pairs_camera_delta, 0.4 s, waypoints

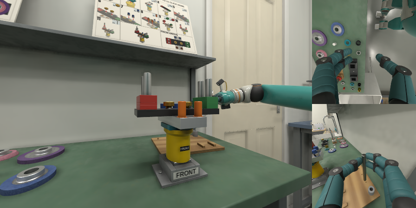R 178 -5 468, -97 17 19, 20 0 98, 5, tips 0 -11 145, 12 11 146, -12 11 146. L -264 -74 53, 1 100 1, 28 1 -96, 56, tips 0 37 146, 12 -36 147, -12 -36 147. Base. Head -18 0. Camera 161, 0 -100 0

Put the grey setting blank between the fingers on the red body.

R: position x=-80 y=-94 z=-105 rotation rx=+0.1 ry=-11.5 rz=+0.5 grip=-5 thumb thumb_x=+0 thumb_y=+12 thumb_z=-5 index index_x=+0 index_y=-9 index_z=-3 middle middle_x=+0 middle_y=-9 middle_z=-3 | L: position x=+0 y=+0 z=+0 rotation rx=+0.1 ry=+0.0 rz=+0.0 grip=+1 thumb thumb_x=+0 thumb_y=+0 thumb_z=+0 index index_x=+0 index_y=+0 index_z=+0 middle middle_x=+0 middle_y=+0 middle_z=+0 | head pan=+0.1 tilt=+0.0
